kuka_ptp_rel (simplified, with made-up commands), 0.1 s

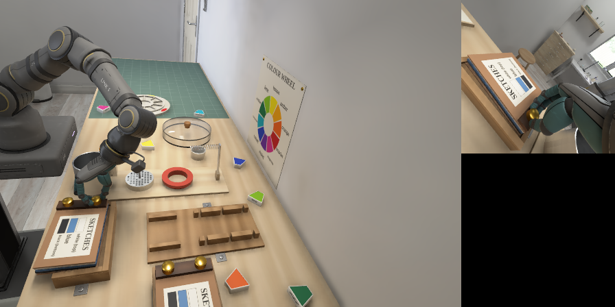R joints 12 49 -48 77 3 86 119, 317 -351 876, 0 -1 -100, -99 -10 0, 12, tips 7 26 103, 21 51 105, 5 52 105. Torso joints 469. Base. Camera 437 -879 1350, 29 79 -54, 95 -27 13

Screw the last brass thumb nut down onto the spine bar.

PTP_REL {A1 3.94, A2 2.30, A3 0.15, A4 -4.77, A5 5.46, A6 5.38, A7 8.49}
GRIP(0.2)
SET_thumb({thumb_x 1.2, thumb_y 0.5, thumb_z -0.1})
SET_middle({middle_x -0.2, middle_y -0.9, middle_z -0.7})
